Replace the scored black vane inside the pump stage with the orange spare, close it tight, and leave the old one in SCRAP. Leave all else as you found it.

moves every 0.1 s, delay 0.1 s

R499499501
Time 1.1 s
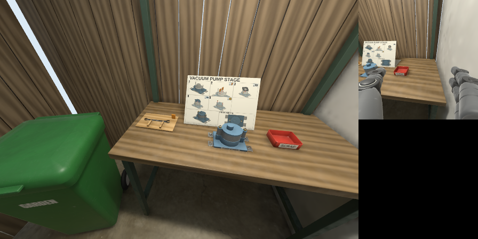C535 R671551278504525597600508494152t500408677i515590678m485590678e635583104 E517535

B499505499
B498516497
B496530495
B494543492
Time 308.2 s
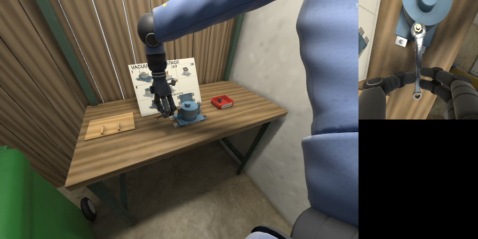C539 R481593378507599488559486421005t500486659i515512662m485513662e577474359 E487539

R494498508500509500500m500485491
R495498508501508500500
R496498507501507500500
R496498507501506500500
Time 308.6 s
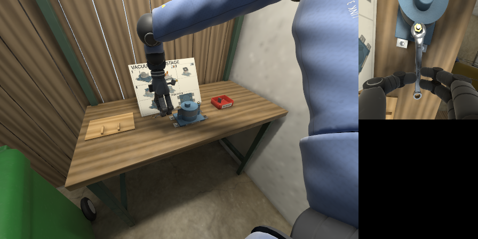C539 R480593380506599487550486414005t500486659i515512662m485513662e577475361 E487539

R496498507501506500500
R497498507500505500500
R498498505500503500500
hold
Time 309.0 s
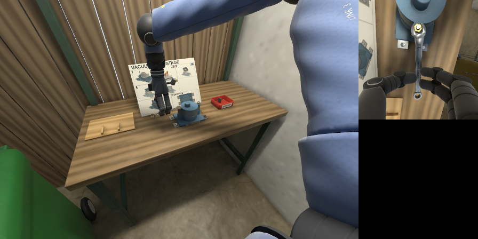C539 R479593382505599486544485411005t500486659i515513662m485513662e576477361 E487539

hold
R498497504501502500500t500512491i500485491m500483490e500498499
R498498506501504500500
R497498507501505500500
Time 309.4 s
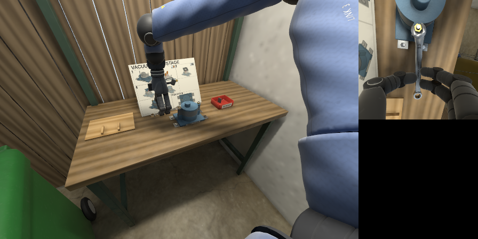C539 R478593382505599486542485410005t500486659i515513662m485513662e576476361 E487539

R497498508501505500500t500513491i500486492m500485492
R498498507501505500500
R498497506501505500500
R498497507500505500500
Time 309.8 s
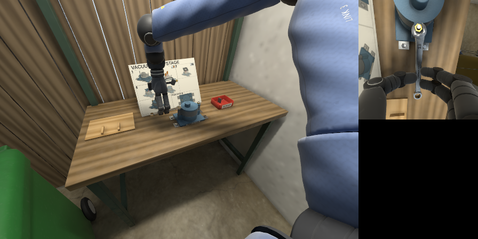C539 R478593384504599486536486408005t500486660i515513662m485514662e576477362 E487539

R498498507500504500500
R499498506501504500500
R499498506501504500500
R499498506501504500500
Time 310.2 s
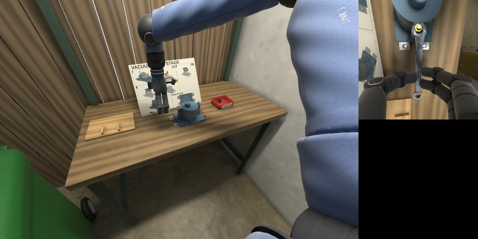C539 R477593385503599486531485406005t500487660i515513662m485514662e576478363 E487539

R499498506501504500500
R499498506500503500500
R499498506500503500500
R499498506501504500500
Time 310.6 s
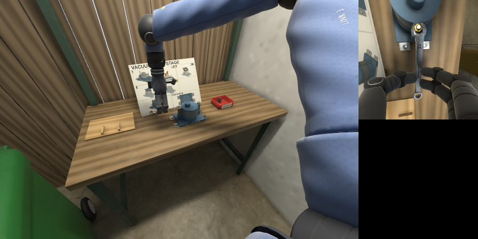C539 R477593386503599485527485405005t500487660i515513662m485514662e576479363 E487539

R499497506501504500500
R499497507501504500500
R499498507501504500500
R500498506501504500500
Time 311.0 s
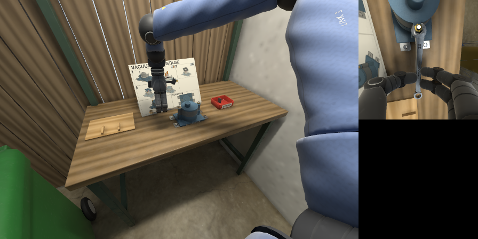C539 R476593388502599485522485404005t500487660i515513662m485514662e576480364 E487539

R500498506501504500500
R499499499500499500500
R499498498500498500500
R499498500
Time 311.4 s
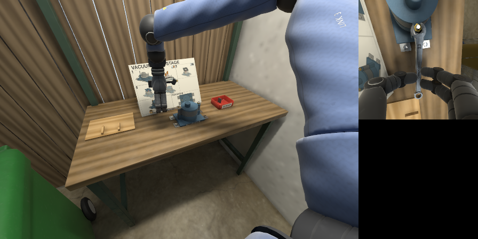C539 R476593387501599485521485403005t500487660i515513662m485514663e576480364 E487539

hold
hold
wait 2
R499498500501500500500
R499498499501499500500
